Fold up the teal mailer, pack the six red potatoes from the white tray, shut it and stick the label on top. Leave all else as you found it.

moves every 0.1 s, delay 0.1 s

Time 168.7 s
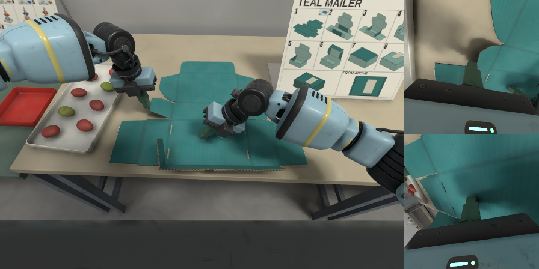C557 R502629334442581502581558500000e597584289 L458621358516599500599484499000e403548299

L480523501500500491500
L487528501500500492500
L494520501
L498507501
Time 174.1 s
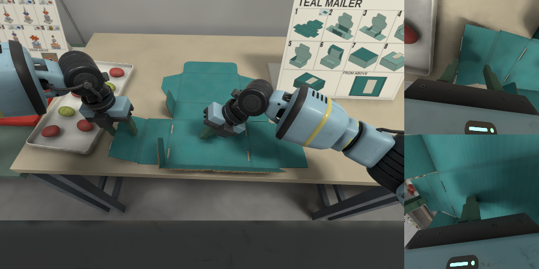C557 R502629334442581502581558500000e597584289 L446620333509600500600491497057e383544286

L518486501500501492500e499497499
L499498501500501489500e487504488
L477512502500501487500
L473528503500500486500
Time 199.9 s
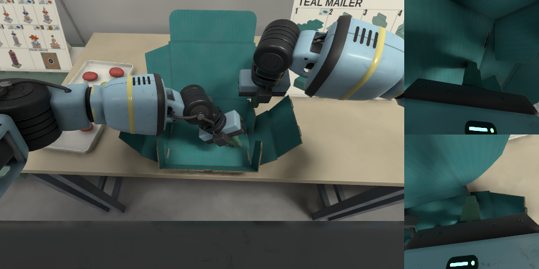C557 R540609345506597522600495495000e604554297 L531629326559581499581441497000e428565303

R495513484
R495513487
R495513490
R497510495
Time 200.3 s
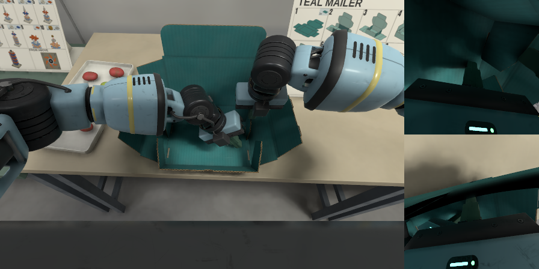C557 R538611339507597522600494495000e605556296 L531629326559581499581441497000e428565303

hold
R498509497498499501500
hold
hold
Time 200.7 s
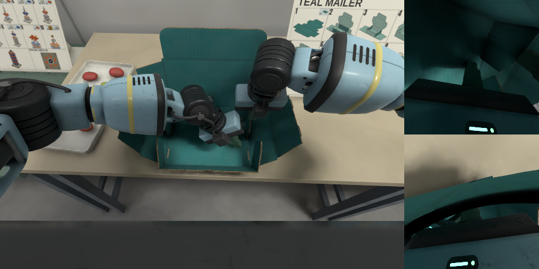C557 R538611339506597523600495495000e605556296 L531629326559581499581441497000e428565303

L499499500
L496484501
L486470503499499503500
L478458505499497504500
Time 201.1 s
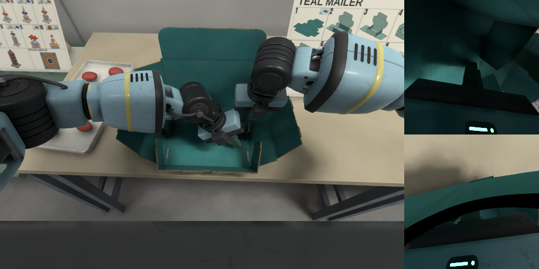C557 R537610338504598521600497496000e605556296 L528625325555583497583445498000e426561303

L475455504497492505500
L476467500494488508500
L476473501494486508500
L474480500493485508500e486475498
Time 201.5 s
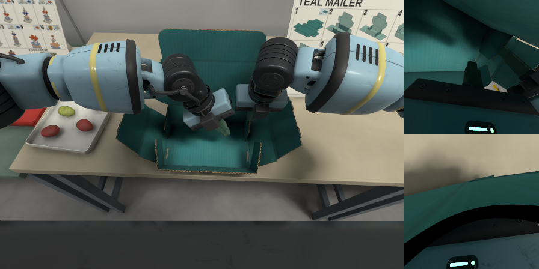C557 R537612338504598521600497496000e605556296 L517610326548588500587453516000e417550304

L475481500492485508500e489476498
L475482499492485508540
L476485498493485508540
L477487499494484507540
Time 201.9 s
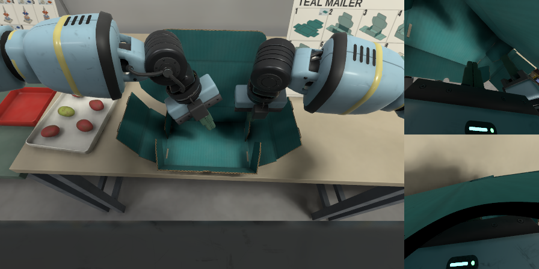C557 R537612338505598521600496496000e605556296 L506602325537593500585466541014e412541302

L479491497494484507540
L480493496495484507540
L482496496496483507534
L483498496496483506500
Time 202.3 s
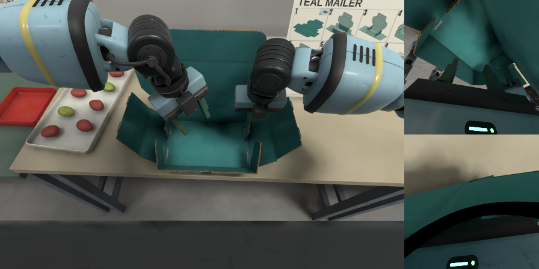C557 R537612338505598521600495496000e605556296 L497599323528596502574477563072e408535301

L482499496496483506500
L482499495496483506500e494488496
L483499495496483506500
L483498495497483506500
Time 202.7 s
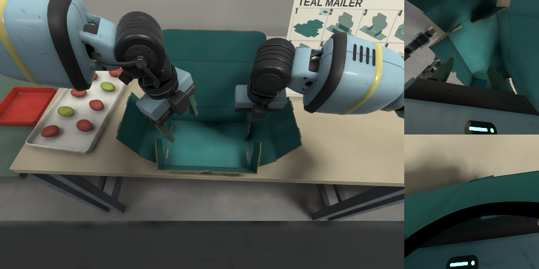C557 R537612338505598521600495496000e605556296 L489598321519598502556487582077e406531299

L482499495497483507500
L483499494496483507500
L484502494496483506500
L484505495497483505500
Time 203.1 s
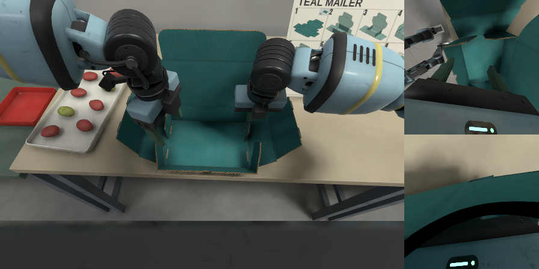C557 R537612338505598521600495496000e605556296 L482598318509600501534496594077e404528298

L485510495498483505500
L487514496499483505500
L489522496500485505500
L491526500500488504500e501506502
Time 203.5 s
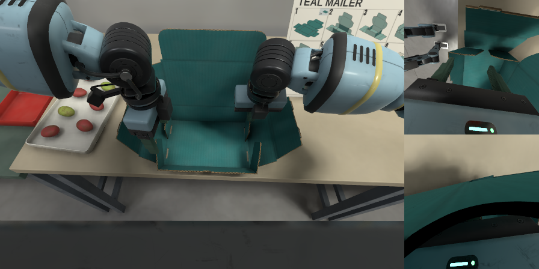C557 R537612338505598521600495496000e605556296 L476604316502600501509499600077e402529297

L496520512
L500511524500498500500
L502507529
L503507529
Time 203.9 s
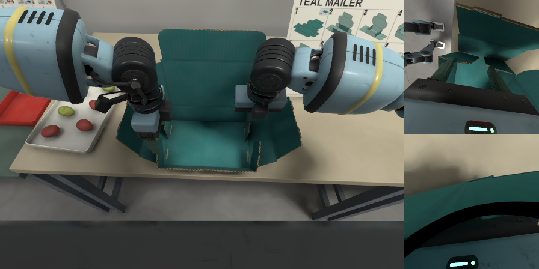C557 R537612338505598521600495496000e605556296 L475609324500600500503500600077e405532299

L505509524
L506509517
L505508510
L504508505500500500484
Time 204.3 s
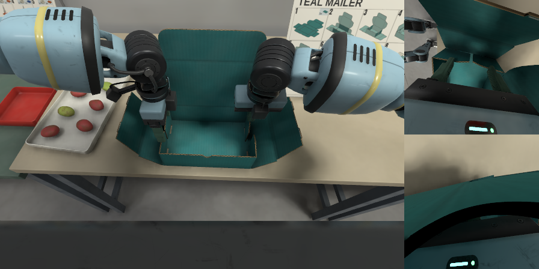C557 R537612338505598521600495496000e605556296 L477612331500600500503500600076e409535301

L504510502
L504511499
L504511497
hold
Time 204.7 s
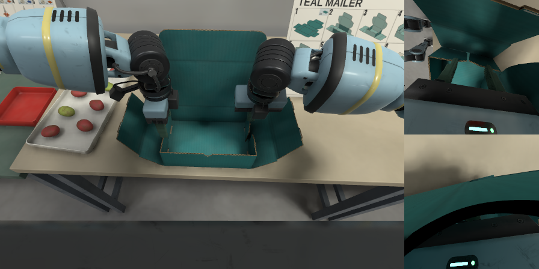C557 R537612338506598521600495496000e605556296 L477613333500600502502498600061e410535302

L503511496
hold
R502505502499500501540
R505488499498499507500
R510469495496498515500e530488483
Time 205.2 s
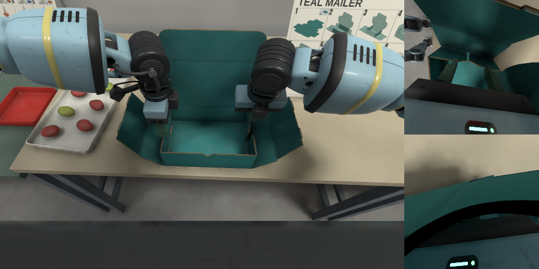C557 R538611338504598520600497496013e608556295 L477612332499600503502497600061e410535301

R522461491495498518500
R533466487493498518500
R539470486492499517500
R541472486492499517500
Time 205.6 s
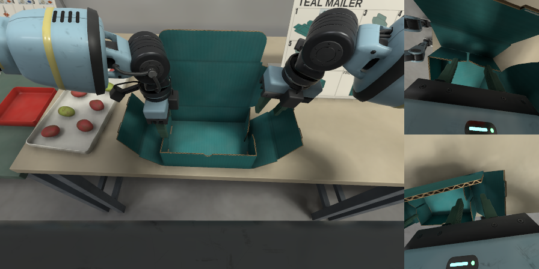C557 R548596333478597512597522498040e626551281 L477613332499600503502497600061e410535301

R540482487493498517500
R539494490494499517500
R535514494496500516500
R528531498499500514500
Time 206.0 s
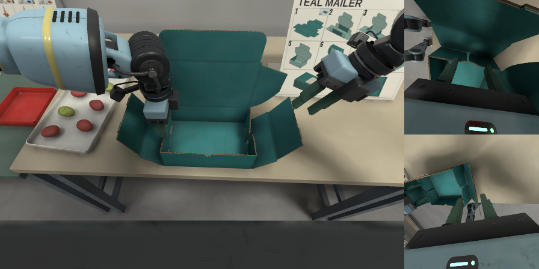C557 R565590327454589503589546497040e638552263 L477613332500600503502497600061e410535301

R511543500500499511500e507511483
R497545501500500507500
R494530501500500503500
hold
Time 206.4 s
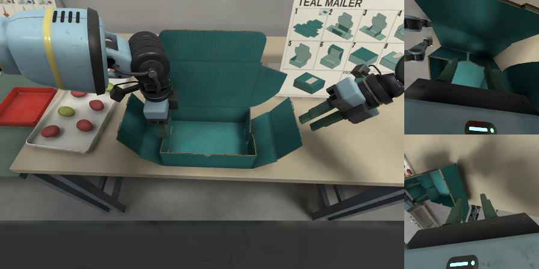C557 R569607327441581502581559497040e639557259 L478613332500600502502498600061e410535301

R500501501
hold
R498502501500500501516
R487505502500500506500
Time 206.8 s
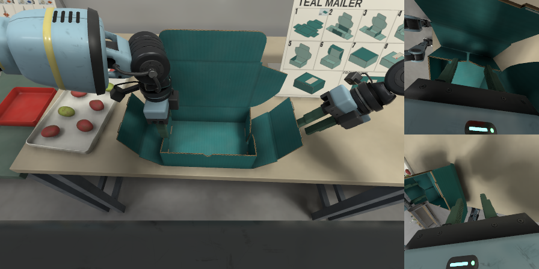C557 R568608327441581502581559497040e639558259 L478613332500600502502498600061e410535301

R476507503500500510500
R469508502500500508488
R467507502
R466503502500500498504
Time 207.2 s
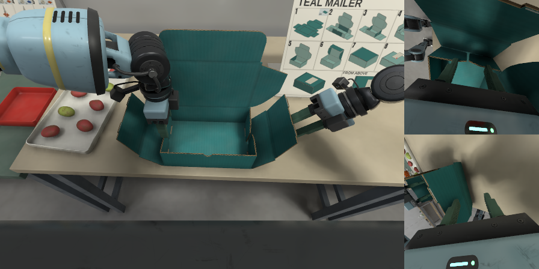C557 R558611327433574502574567497045e636562263 L478613332500600502502498600061e410535301

R467500502500500492514e486499524
R470499502500500488500e483494528
R473498502500500485500
R476500502499500483500
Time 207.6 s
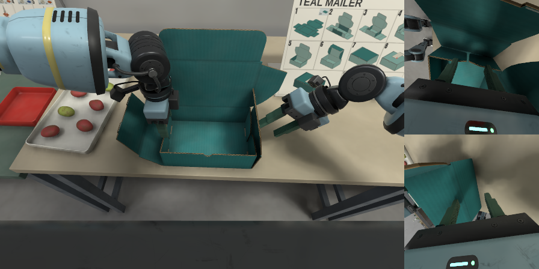C557 R544610328443582502582557497058e629561275 L478613332500600502502498600061e410535301

R477502502499500482497
R478506501499500482500
R482511501499500482500
R488517501499500483500
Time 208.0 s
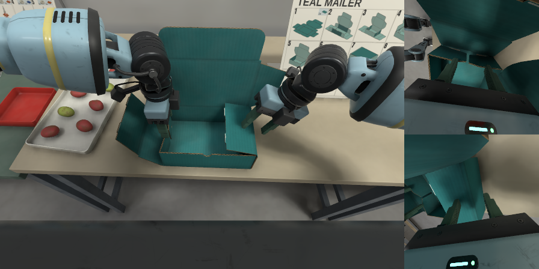C557 R535611328467594502594533496054e616559288 L478613332500600503503497600061e410535301

R495521501499499484500
R500524500499499486500
R503525500500500487478
R504525500500500489500e485503508
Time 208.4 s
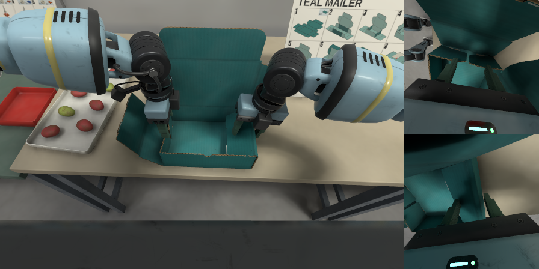C557 R533619328489599501599511497055e607560294 L478613332501600502503498600062e410535301

R505523500500500491500 L498511497
R506515503506500494500 L498508498498500501500
R505507504512500497500 L497506499499500501500
R505501505515500499500 L497503500
